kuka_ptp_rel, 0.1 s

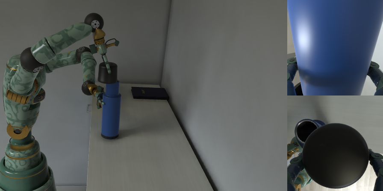R joints -14 137 46 61 -55 102 -89, 408 -320 1234, 32 4 -95, 13 -99 0, 66, tips 0 -38 97, 0 39 98. L joints 120 -5 -113 93 -9 -39 40, 435 -257 1068, 57 -82 0, 82 57 0, 66, tips 0 37 97, 0 -40 97. Torso joints 300. Camera 368 -1389 1567, 16 91 -38, 99 -13 9

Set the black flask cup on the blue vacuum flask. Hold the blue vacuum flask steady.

R: PTP_REL {A1 -1.09, A2 0.70, A3 1.09, A4 -0.31, A5 1.07, A6 -0.33, A7 -2.47}
R: GRIP(51.4)
L: GRIP(50.8)
